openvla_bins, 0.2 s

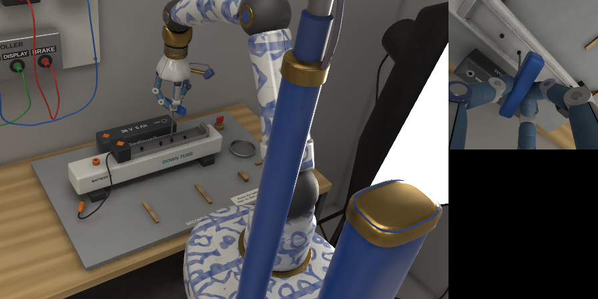R -139 -118 1351, -12 79 60, -66 38 -65, 9, tips 0 -18 145, 6 8 142, -4 8 141. Base. Camera 1797, 11 -78 -61

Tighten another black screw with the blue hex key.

130 123 123 136 74 86 65 128 128 128 128 128 128 128 128 128 128 128 128
